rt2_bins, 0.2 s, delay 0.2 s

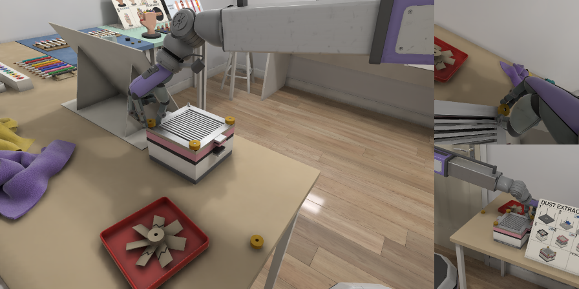R 808 114 879, 0 0 -100, 55 84 0, 18, tips 15 30 122, 23 63 123, 7 63 123, -8 30 75, -17 31 67. Base. Camera 391 517 1216, 40 -71 -58, -85 -52 5

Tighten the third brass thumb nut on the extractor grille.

0 128 128 128 126 128 50 248 128 130 127 128 128 128 128 127 128 128 128 126 128 127 126 128 128 128
